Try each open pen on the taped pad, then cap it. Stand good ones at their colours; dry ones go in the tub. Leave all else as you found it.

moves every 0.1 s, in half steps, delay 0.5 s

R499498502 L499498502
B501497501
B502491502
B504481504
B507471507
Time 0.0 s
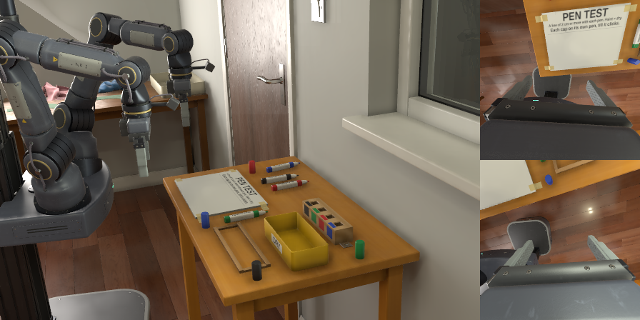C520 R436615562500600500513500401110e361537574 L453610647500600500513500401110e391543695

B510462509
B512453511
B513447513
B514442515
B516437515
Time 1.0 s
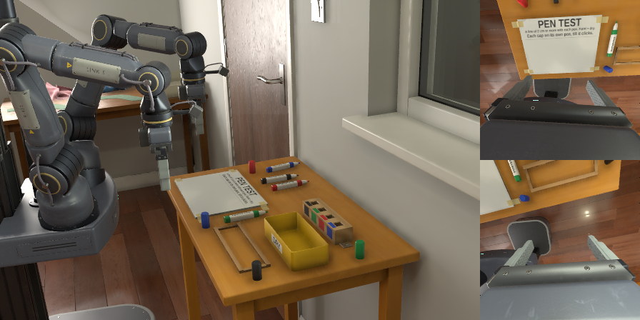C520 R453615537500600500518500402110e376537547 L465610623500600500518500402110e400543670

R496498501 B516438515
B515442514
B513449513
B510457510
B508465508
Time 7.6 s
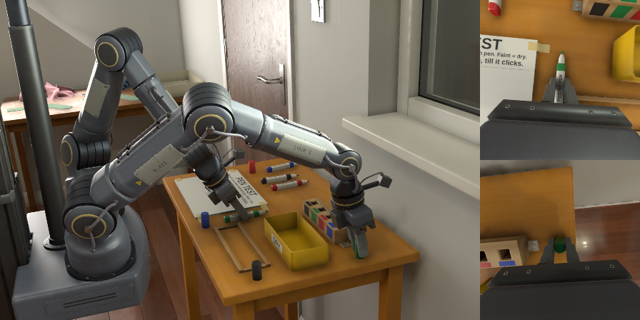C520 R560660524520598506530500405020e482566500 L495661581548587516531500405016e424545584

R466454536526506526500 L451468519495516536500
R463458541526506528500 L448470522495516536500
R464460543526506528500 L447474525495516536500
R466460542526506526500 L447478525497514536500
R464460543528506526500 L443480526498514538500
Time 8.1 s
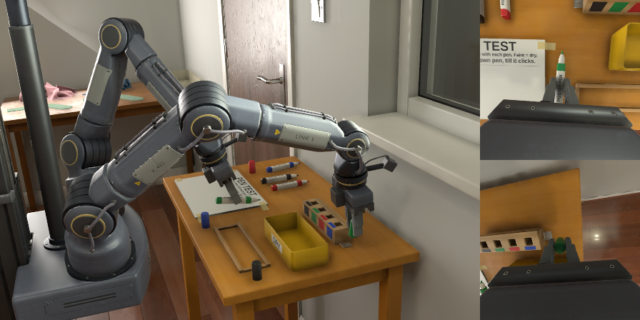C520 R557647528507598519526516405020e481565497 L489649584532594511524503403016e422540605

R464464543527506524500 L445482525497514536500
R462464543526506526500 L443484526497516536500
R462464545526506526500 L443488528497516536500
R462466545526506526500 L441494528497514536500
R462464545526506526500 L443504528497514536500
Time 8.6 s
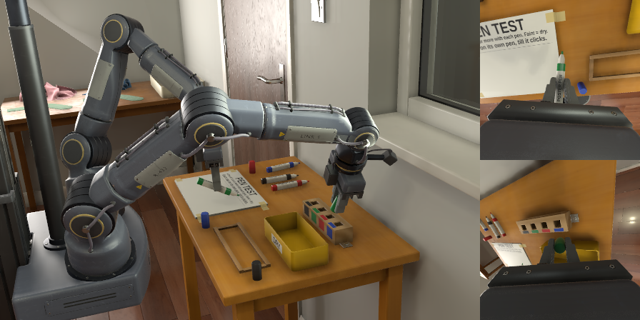C520 R549637538488591539514541410020e482567495 L477643589504600505510505401016e419540620

R461464546526506526500 L454518523498512530500
R464466543525506524500 L469530515498510523500
R465470540522504521500e502510485 L483534507
R470474535517504516500 L493528504499502504500
R481484522509502510500 L496514501
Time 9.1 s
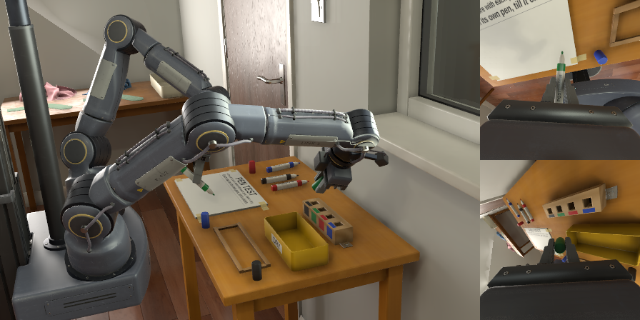C520 R539627551470572562496564423020e483569493 L461639597469595505493503400016e420541625

L498504501
hold
hold
hold
hold
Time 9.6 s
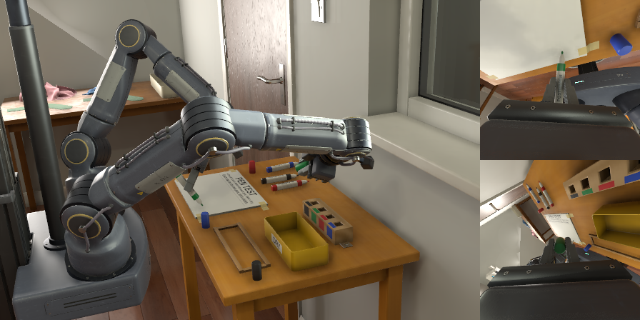C520 R531619561461553576479575437020e482570489 L456646600456590506487500401016e427545626

L498502501
L498506501
L498508501
L498508501
L498508501
L498498501
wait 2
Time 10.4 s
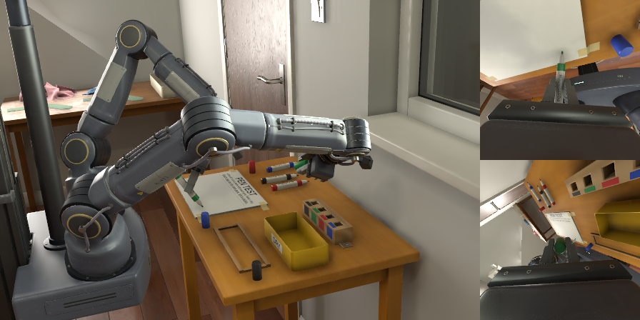C520 R531619561461552576479575437020e482570489 L456647599456590506487500401016e427545626

hold
hold
hold
L502502501
L506504500
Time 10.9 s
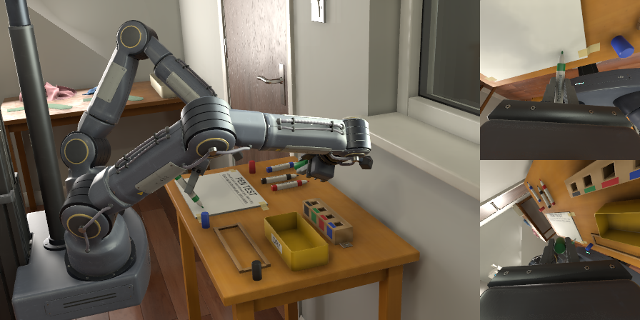C520 R531619561461552576479575437020e482571489 L456648599457590506487500401016e428546625

L510504499
L512504499
L514504498
L514504498
L515504500
L515504500
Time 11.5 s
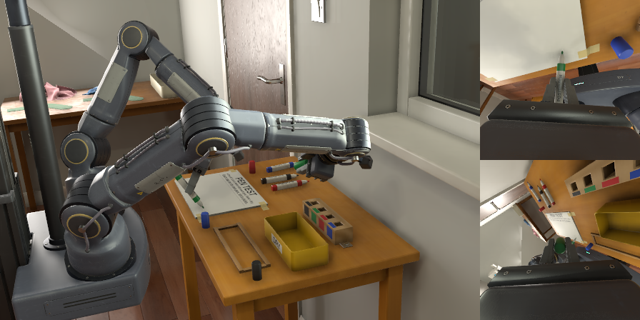C520 R531619561461552576479575437020e482570489 L456648599456590506487500401016e428546625

L516504500
L514504498
L514504498
L514504498
L514504498
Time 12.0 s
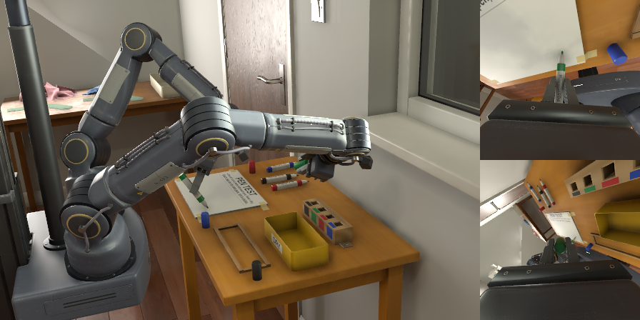C520 R531619561461552576479575437020e482570489 L460648599456590506487500401016e431547625

R495496503 L516502498
R484480517 L520490499499500496500
R471462533 L522474498497502495500
R467456538499500498500 L524466496490506486500
R471466531 L527470493484510477500
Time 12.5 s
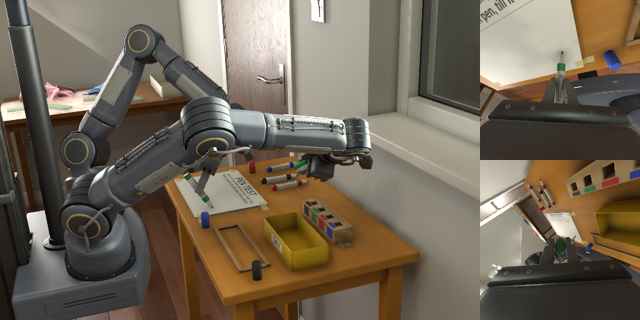C520 R531619561461552576479575437020e482570489 L463648598456590506487500401016e433548624

R482480517 L531472492480512472500
L535474491478514471500
R498498501 L537476490477514469500
L538478488477516469500
L538478488478514471500
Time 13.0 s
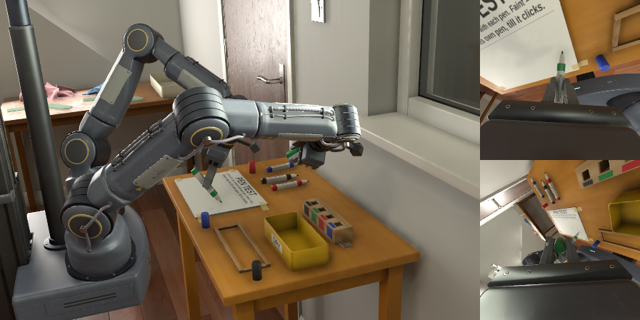C520 R526613567461553576479575437020e479566490 L469643597462593502484496401016e432548624

L540478487477514469500
L538478488477514469500
L538478488477516469500
L538478488476516471500
L540478487475514469500
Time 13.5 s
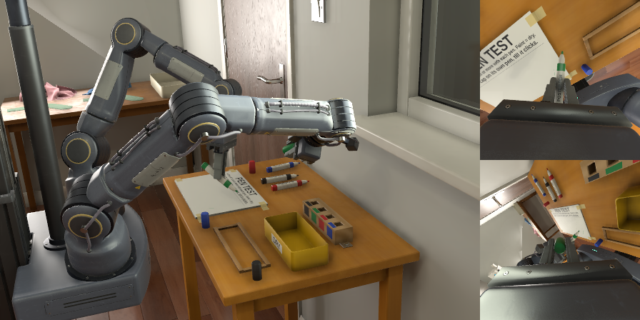C520 R525611569461552576479575437020e478564491 L479637594487598486468483407016e423544630

L540478487477514469500
L540478485477514469500
L538478486477514469500
L538478486477514469500
L538478486478514471500
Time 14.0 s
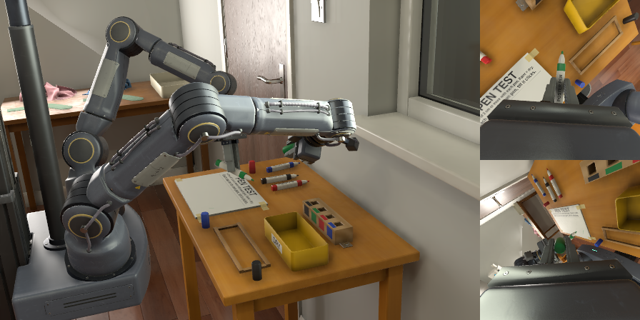C520 R525611569461552576479575437020e478564491 L490631591510593466450475417016e418544637

L538478488476514471500
L538478486475516469500
L538478486477514469500
L536480488481512474500
L533482491487508481500
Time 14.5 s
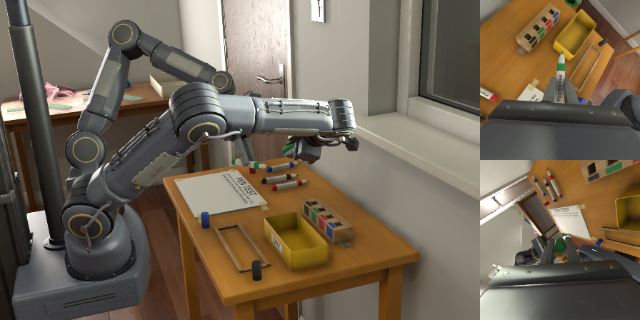C520 R525611569461552576479575437020e478564491 L500626588527581447435475428016e417547645

L519488495493506489500
L505494497497502495500
hold
hold
hold
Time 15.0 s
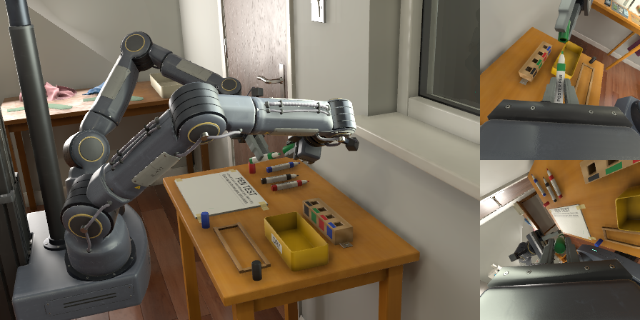C520 R525611569461553576479575437020e478564491 L511621584537558428420481443016e422557656

hold
L498500499
L497498497
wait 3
R495498505498500499500 L501498498
R492498510495500497500 L504496493
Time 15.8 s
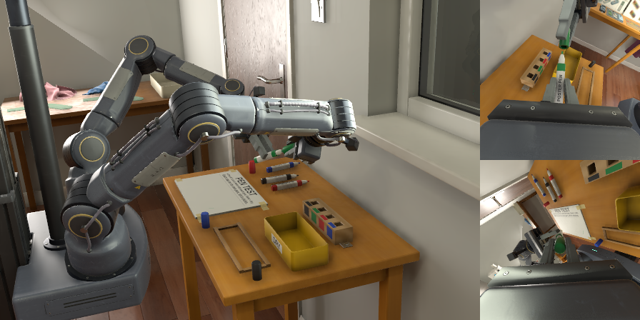C520 R525611569461553576479575437020e478564491 L513620583538555426419482445016e423560658

R490500511 L504494491
R490502509 L504492493
R490504509 L506492492
R490504509 L506492490
R490504509 L504494491
R490504509 L506494490
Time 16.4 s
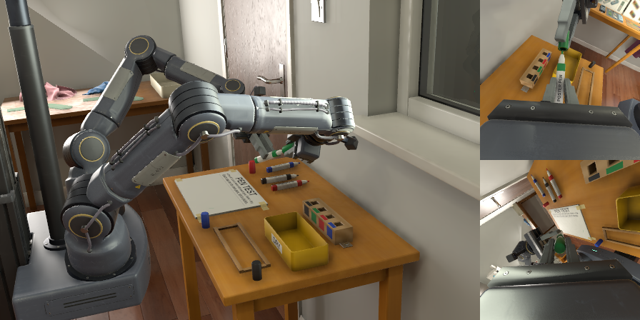C520 R524611570462554575480574436020e478563491 L513620582538555426419482445016e424560658

R490504509 L506494492
R487504512 L508490490500500500500
R483504515 L508488485
R482508517500498500500 L510488483
R480508520 L510486483
